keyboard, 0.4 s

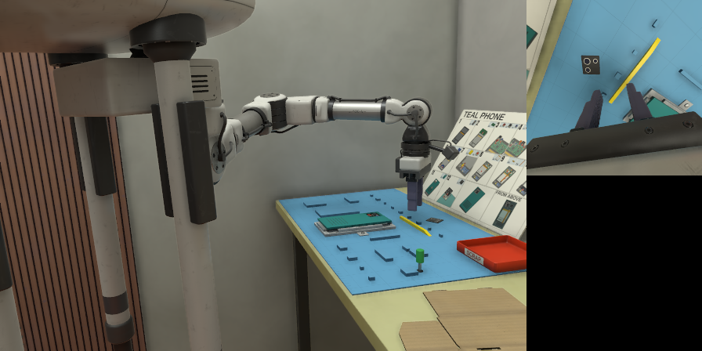R 357 296 988, 0 100 0, -56 0 -83, 39. Base. Camera 346, -1 20 98, 100 6 0

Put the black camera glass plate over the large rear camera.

> d39 f12 w2 e11
